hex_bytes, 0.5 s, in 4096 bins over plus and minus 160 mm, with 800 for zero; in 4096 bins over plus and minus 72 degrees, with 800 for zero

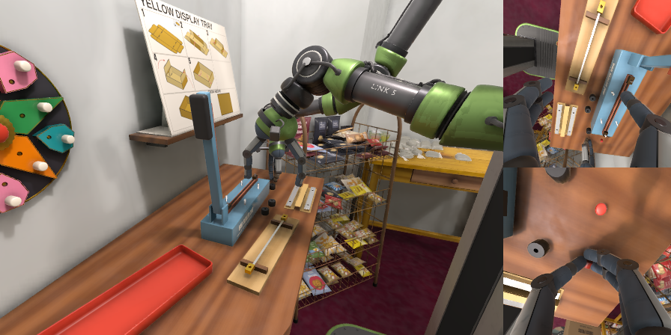R 98 364 876, 0 100 0, -15 0 99, 0, tips 0 -9 145, 12 4 145, -12 12 147. L 55 215 526, 0 100 0, -98 0 22, 101, tips 0 59 146, 12 -58 147, -12 -58 147. Base. Camera 382, 1 35 94, 100 -2 0

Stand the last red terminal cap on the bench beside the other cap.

8037F87C1800800800FFF800800800800800800800800800800800800800800800341800800800800800800800800800800800800
